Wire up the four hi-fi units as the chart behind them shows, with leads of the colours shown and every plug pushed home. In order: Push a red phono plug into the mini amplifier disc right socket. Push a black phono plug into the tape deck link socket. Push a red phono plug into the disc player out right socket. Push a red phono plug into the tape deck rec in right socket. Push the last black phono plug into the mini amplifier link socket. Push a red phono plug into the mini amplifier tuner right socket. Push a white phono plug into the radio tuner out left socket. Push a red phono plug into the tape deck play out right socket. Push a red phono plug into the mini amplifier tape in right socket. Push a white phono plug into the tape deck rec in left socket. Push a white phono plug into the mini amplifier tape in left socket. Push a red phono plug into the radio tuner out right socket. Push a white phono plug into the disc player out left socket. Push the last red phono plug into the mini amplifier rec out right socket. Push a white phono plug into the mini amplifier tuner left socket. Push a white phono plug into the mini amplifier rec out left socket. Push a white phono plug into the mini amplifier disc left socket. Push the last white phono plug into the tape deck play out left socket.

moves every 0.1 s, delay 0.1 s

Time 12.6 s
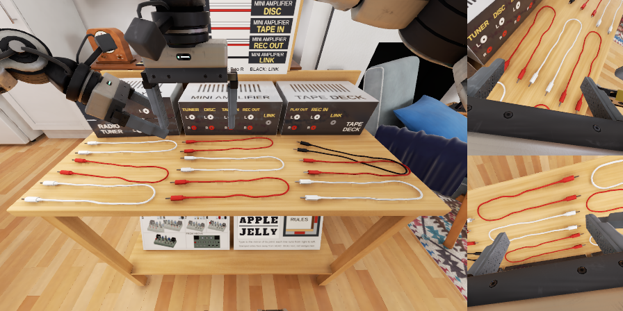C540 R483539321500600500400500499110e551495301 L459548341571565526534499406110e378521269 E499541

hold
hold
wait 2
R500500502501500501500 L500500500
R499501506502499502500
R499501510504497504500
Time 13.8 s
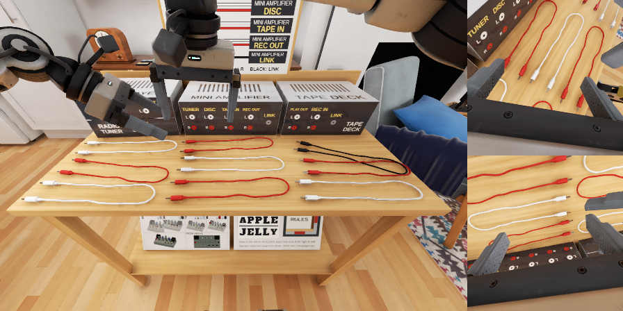C540 R482539330488599513401489490110e556496301 L459548341570567525534500406110e378521269 E499541

R498494535518489510500e521504500
R500490537520487510500e522505500
R501486538523485510500e525506499
R503483537527484509500e526505497
R504479535529483507500e527507496
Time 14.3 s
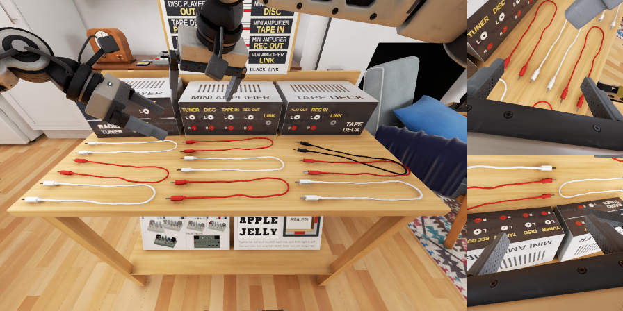C540 R482535350465585540410480462110e567498301 L459549341570567525534500406110e378521269 E499541

R506475531532482505500e528508495
R507471526534481504500e529508494
R509469519536480502500e530509492
R512467513539480500500e531510490
R515465508543480497500e532511488
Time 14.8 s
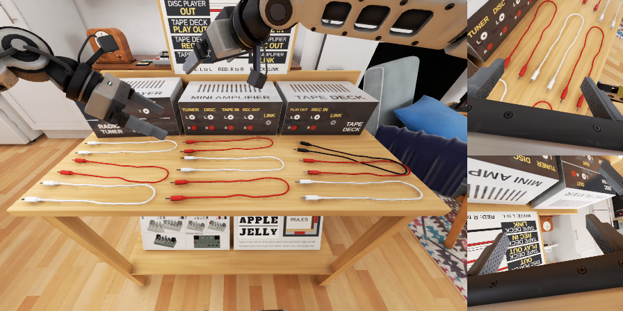C540 R485521365440547564431509429110e583502298 L459548341570567525534500406110e378521269 E499541

R521463503548482493500e531512487
R528464500552485488500
R532467497552488485500
R533473495551491483500
R532481491549493481500
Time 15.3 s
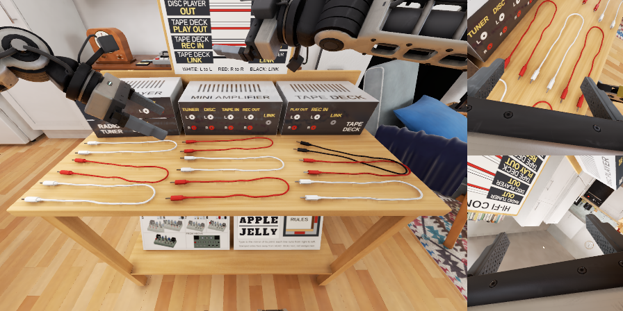C540 R498502366422500563462579452110e599508290 L459548341570567525534500406110e378521269 E499541

R531489487547493479500
R530499483544493477500
R529509482541493475500e519510482
R529518481538493474500e517512483
R530527483535493473500e516510482
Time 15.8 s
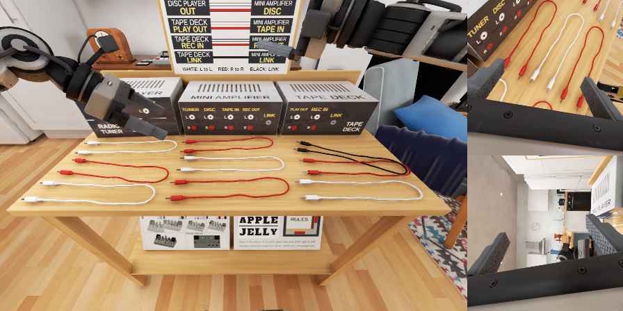C540 R515498359411488544503595530110e611514280 L459548341570567525534500406110e378521269 E499541

R531533484532492472500e514509483
R533538485528492471500e513509483
R535542487523492472500
R537542489520493473500
R538542490517493473500
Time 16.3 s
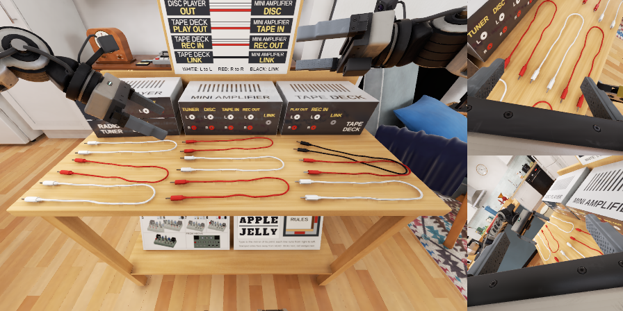C540 R533517350406516531535552578110e619519271 L459548341570567525534500406110e378521269 E499541

R538539490513493475500
R537537491510493477500
R536533492508494479500
R534529492506495481500
R530525492504496484500e504506492
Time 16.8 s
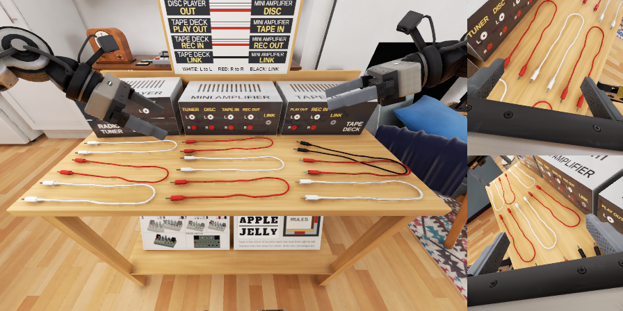C540 R553538345418550528539514591110e623521262 L459548341570567525534500406110e378521269 E499541

R525520493502496487500
R521515495501497490500
R515510496501498493500
R508506498501499496500
R503503499
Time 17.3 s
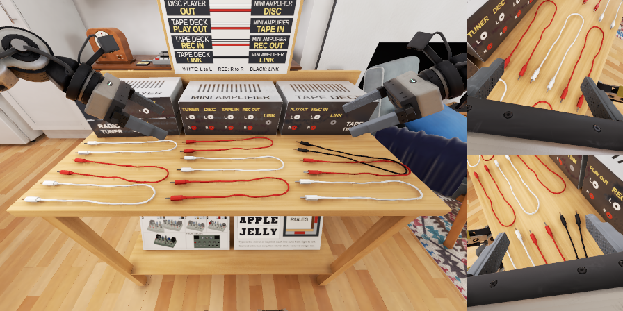C540 R566548341429566526535501594110e624523259 L459548341570567525534500406110e378521269 E499541

hold
hold
R499502502500500500460 L502502502500492500460
R499504505500500500460 L504504504500484500460
R500505506500500500460 L505504505500481500460
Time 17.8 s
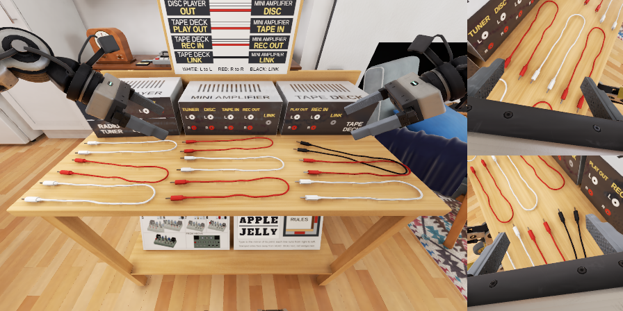C540 R567549341430567526534500594108e625523258 L459549342569567528538500408099e378521269 E499541

R500504506500501500460 L505504505500481500460
R500504506500501500460 L505504505500481500460
R500505505500501500481 L505504505500481500460
R500505505 L505504505500481500500
R500505505 L504505505500480501500
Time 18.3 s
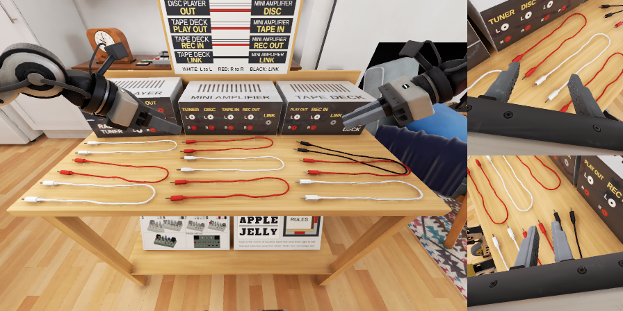C540 R567551344430567526535500594020e624523261 L462551344555567550568500427070e378518268 E499541

R500505506 L504505505500480501464
R500505506 L504505505500481500500
R500505505 L504504505500481500500e511491515
R500505505500501499500 L504505504500480500500
R500506505 L505505504500480500500
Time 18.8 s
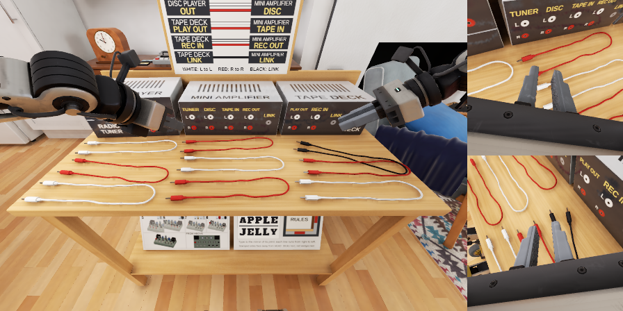C540 R567554347430567526536500593020e623523263 L464554347533567566589500455020e383514275 E499541

R500506505 L504505504500481500500
R500505505 L504505504500481500500
R500505505 L504505504500481500500
R500505505500501500500 L504505504500481500500e526492521
R500505505 L504505504500481500500
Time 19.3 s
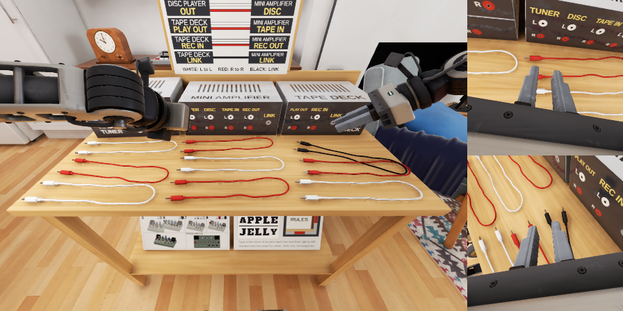C540 R567557350431567527536500593020e622524265 L467556349507567574599500490020e394511287 E499541

R500505505 L504505504500481500500
R500506505 L504506503500481500500
R500506505500501500500 L504505503500481500500
R500505505 L504506503500481500500
R500506504 L504506503500481501500
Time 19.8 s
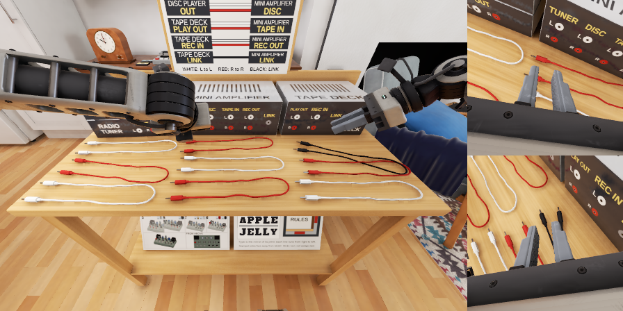C540 R567560353431567528538500593020e621525267 L469559351481567572597500525020e410510297 E499541

R500506504 L504505503500481501500
R500505505 L504506503500481500500
R500505505500501500500 L504506503500481500500e529502509
R500506504 L504506502500482500500e531494506
R500507504 L504505502500482500500e532491504
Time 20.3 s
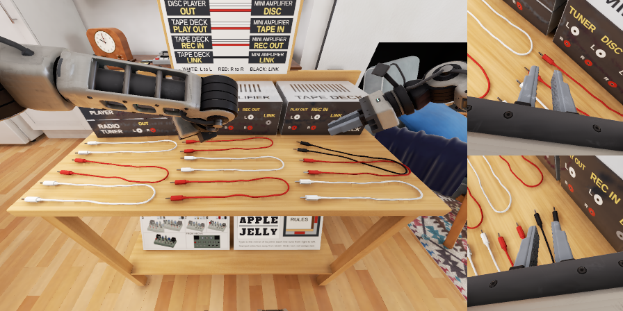C540 R567563355432567528538500592020e620525269 L471562353457567560581500558020e426511304 E499541

R500506504 L504505503500481500500e533490502
R500506504 L504506503500481500500e533492501
R500506504500501500500 L504506502500482500500e530496500
R500506504 L503506502500482500500e530500500
R500506503 L503507502500481500500e528508501
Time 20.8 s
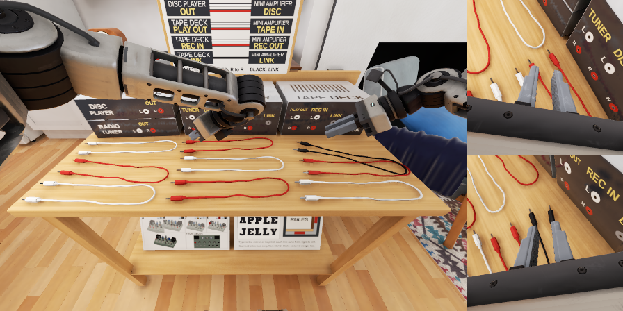C540 R567567358432567529539500592020e619526271 L473566354437567539553501585020e447508305 E499541

R500506503 L504507501500481500500e524514501
R500507503 L503507501500482500500e523516501
R500507503500501500500 L503507501500482500500
R500507502 L503508501501481500500
R500507502 L502508501501482500500
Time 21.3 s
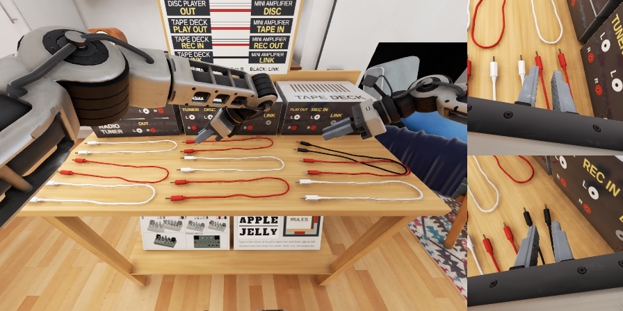C540 R567570359432567530540500592020e618527272 L475569355428567517524501597020e457515305 E499541

R500507502 L501508500500485500500
R500506501 L501507500500488500500
R500504500 L501505500
L500502500500498501500
hold
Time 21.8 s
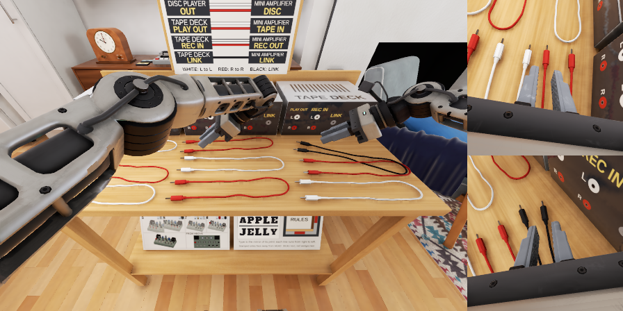C540 R567573360432567530540500591020e618529273 L475573355426567499499501600020e468524303 E499541

L500500501500500500500
hold
hold
R488502505 L487502499500501500500
R477505510500499500500 L475505499
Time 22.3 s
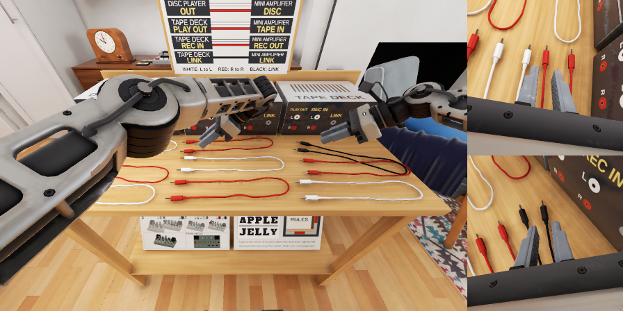C540 R567573360432567530540500592020e618529273 L475573355426567498498501600020e469525303 E499541

R475512510 L473512500500501500500
R483518507500499500500 L481517500
R491517504 L489516500500501500500
R497511502 L496512500
R500505500 L500506500
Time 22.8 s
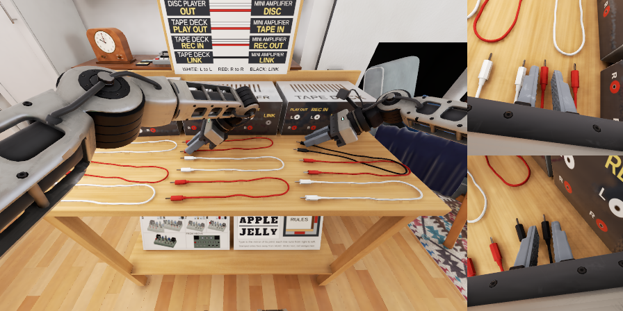C540 R557580364432567528539500592020e613531280 L465580355426567500500500600020e456523306 E499541

hold
R500502500500499500500
hold
hold
R500502500500500500480 L500502500500501499481
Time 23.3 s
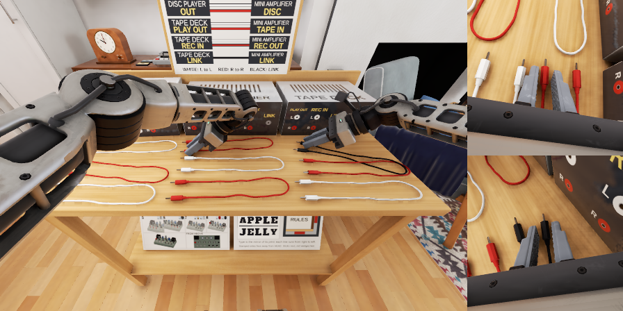C540 R557581364431567528538500593020e613532280 L464581355425566500500500600019e456524307 E499541

hold
hold
L500502500499500500500
hold
hold
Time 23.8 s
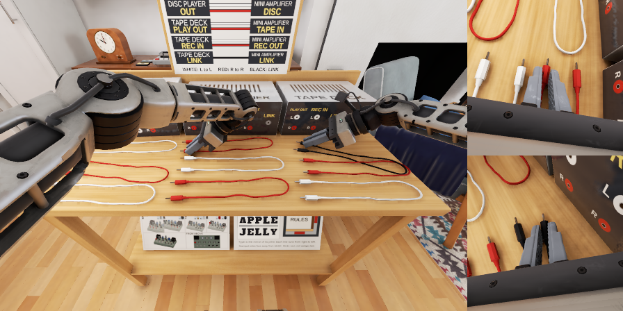C540 R557581364431567528538500593010e613532280 L465581355426567501501500600011e456524307 E499541

R501493501499507499500 L500494500500508500500
R501485501499513499500 L501487501500516500500
R501478500501514500500 L501480501500519500500
R503480500500514500500 L502481502499519500500
R505480501500515501500e507484488 L503482503499519500500
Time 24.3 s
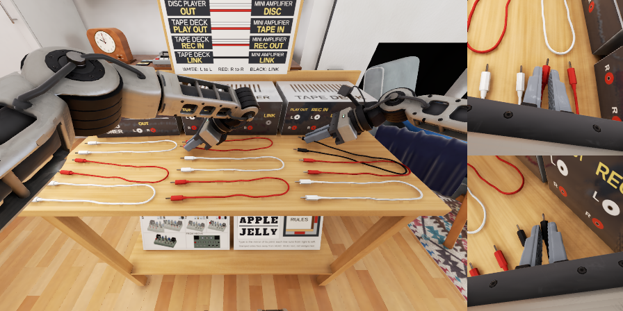C540 R557576364437567538551500586010e616528276 L465576355427567515520500598011e450517306 E499541

R506480501500515500500 L503482503500519500500
R508481500500515500500 L504482503500519500500
R509483500500514500500 L506483504500519500500
R511484500500514500500 L509484505500519500500
R513485500500515500500 L510486506500520500500
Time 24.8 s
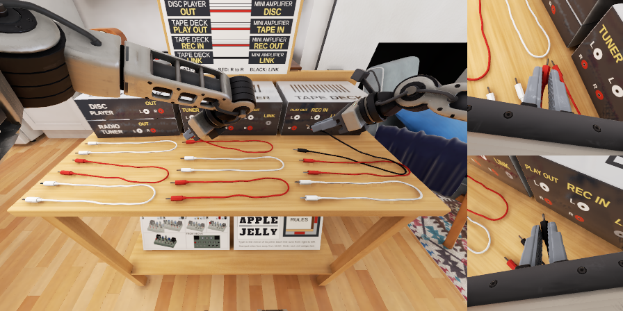C540 R561566364449567554573500569010e619521270 L467567357437567540554500584011e441506304 E499541

R516488500500515500500 L512489507500520500500
R518491500500515500500 L514493508500519499500
R520495500500515500500 L515500510500519500500
R520499501500515500500 L514506511500519500500
R520503502500515500500 L512511510500520500500
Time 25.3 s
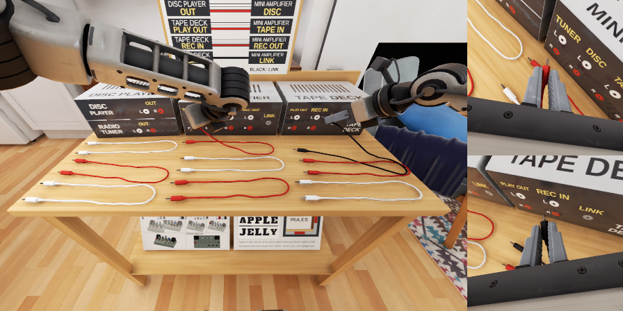C540 R570560364466567566589500546010e622519264 L474562361456567560581500559011e436501302 E499541

R518507502500515500500 L510513509500520500500
R516511503500515500500 L508515508500519500500
R514514505499514500500 L507516508500519499500
R511516506499514500500e496498508 L505517507500520499500e483506498
R508516506500515500500e495498510 L503516506500519500500
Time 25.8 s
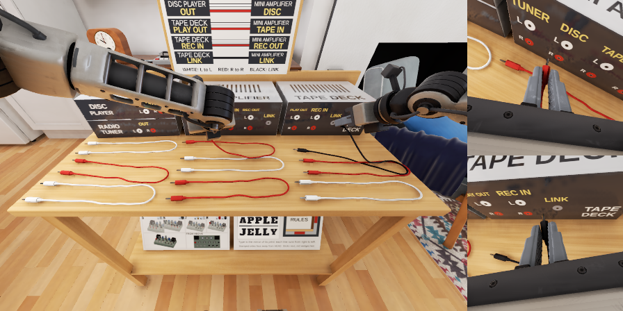C540 R579564366485567573598500520011e622519263 L480569366480567572597500526011e428505302 E499541

R504512506501513500500e494499512 L502512506500516500500
R502508506500509500500 L501508506500512500500
R501504504500505500500 L500503504500507500500
L500501501
hold
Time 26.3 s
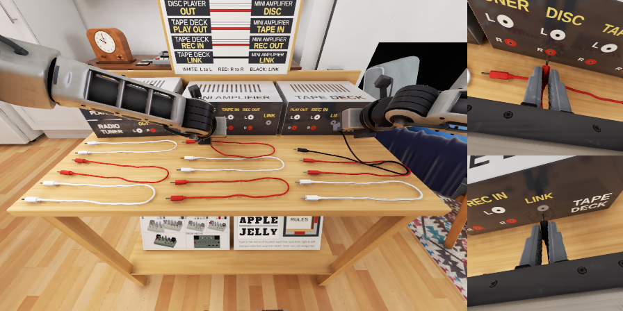C540 R582570369500567574600500500011e620518268 L481574369500567574600501500011e421507301 E499541

hold
R501500503 L501500502501500500500
R501499506 L502499504502500500500
L502500505
R500500502 L501500505
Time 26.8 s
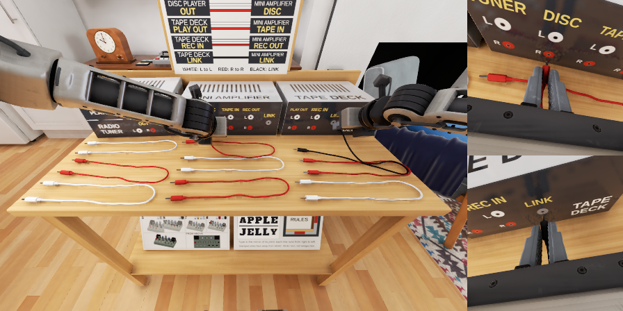C540 R582569370500567574600500500011e619518269 L481574370500565576600501500011e422507301 E499541

R500500504 L500500506
R500500507 L500500507
R500500505 L500500505
L500500504
R500500502
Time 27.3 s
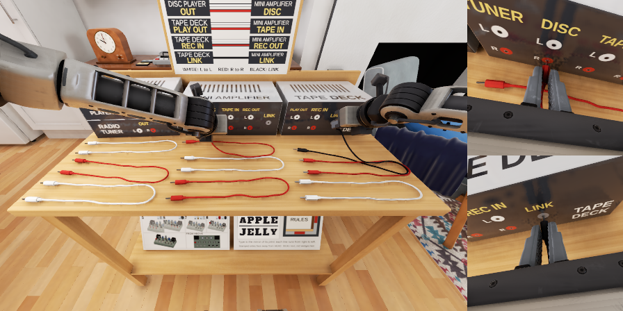C540 R582569372500567574600500500011e618518271 L481574373499566575600501500011e423508302 E499541

hold
R500500503 L500500503
R500500506 L500500506
R500500510 L500500510
R500500511 L500500511
R500500511 L500500511
R500500511 L500500511
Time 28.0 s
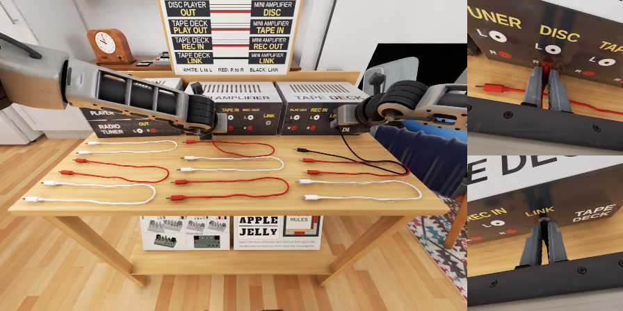C540 R582570374500568573600500500011e617518273 L481574375499566575600501500011e424509303 E499541

L500500508
R500500505 L500500505
R500500502 L500500502
R500500501 L500500501
hold
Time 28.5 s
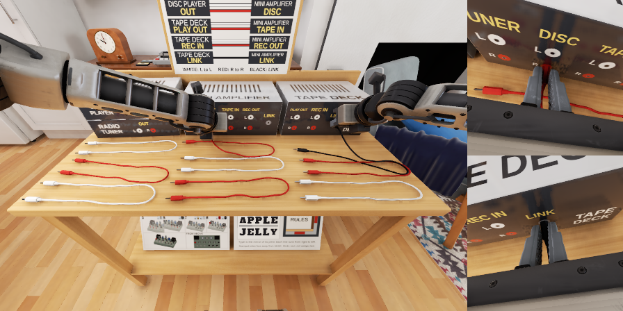C540 R582570375500567574600500500010e617518273 L481574375499566575600501500011e424509302 E499541

hold
R500500501501500500510 L500500501501500500510
hold
R500500500 L500500500
R500499498500499500500 L500500499500499500500
R499494495500492500500 L500497497500494500500
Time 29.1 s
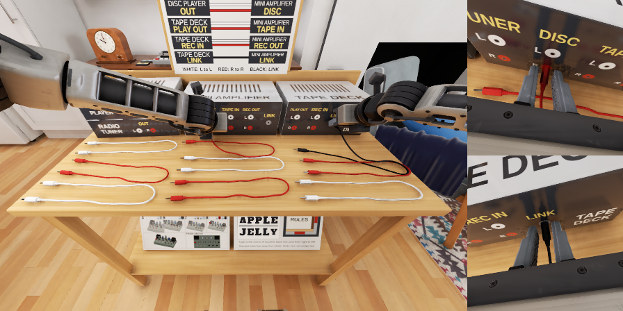C540 R582569375500567574600500500020e617518272 L481574375499565576600501500021e423509302 E499541

R497489492500485500500 L500494496500488500500e514494502
R496488489500482500500 L499493496500485500500
R495490487500481500500 L498493496500484500500
R493492486500481500500 L498494495500484500500
R492493485500481500500 L498493495500484500500
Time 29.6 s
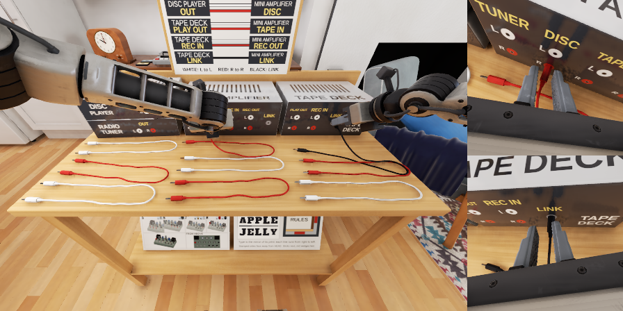C540 R580565370481567572597500525020e621519266 L481572373484565574598500521021e430507303 E499541

R491496485500480500500 L498494494499485500500
R491498485499480500500 L498494494499485500500
R491498485500481500500 L497495494500485500500
R491500484500481500500 L496496494500484500500
R491501484500481500500 L496498493500484500500
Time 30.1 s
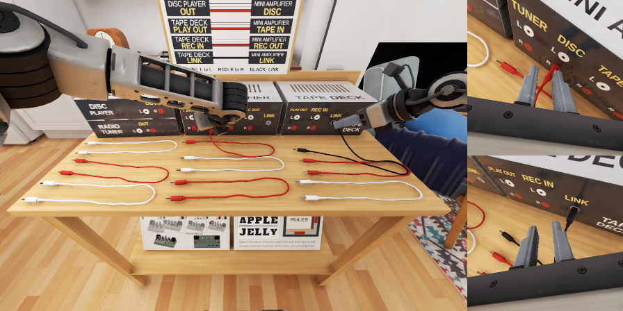C540 R576563362457567561582500558020e624522261 L479568370464566566588500548021e438507304 E499541

R490502485500480500500 L495499493500485500500
R490504485500480500500 L494500493500485500500
R490504486500481500500 L494501494500485500500
R490505486500481500500 L495503494499485500500
R491506486500481500500e496498509 L495504495499484500500
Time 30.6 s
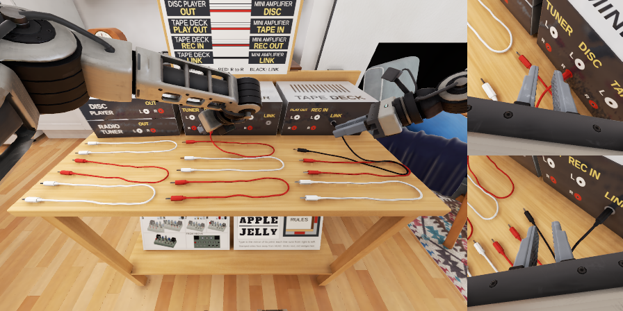C540 R570564353438567542556500583020e624524261 L477568366446566552570500571021e445510305 E499541

R491508486500481500500e496499510 L495505495500484500500e515507500
R492508487500481500500 L495505495500485500500
R493511487500481500500 L496506496500485500500
R493512489500482499500 L497508497500485500500
R494514492500484499500 L497507498500487500500
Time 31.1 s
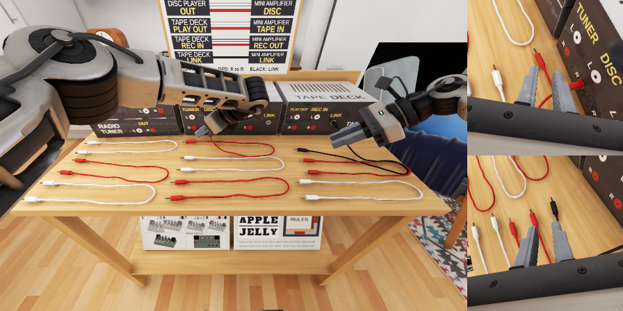C540 R566568346428567517523500597020e621524266 L474571364434567534546501589021e453514306 E499541

R496514494500488500500 L498507498500490500500
R498509497499493500500 L499504499
R500503499
R500500500500500500500
hold
